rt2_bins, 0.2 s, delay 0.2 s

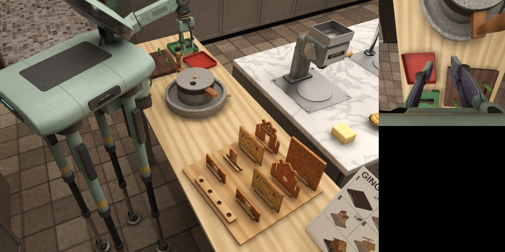R 699 134 185, -4 -13 -99, -94 33 -1, 40. Base. Camera -392 -930 1045, 51 51 -69, 67 -74 -5

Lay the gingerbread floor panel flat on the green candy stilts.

0 119 91 135 120 130 129 171 128 128 128
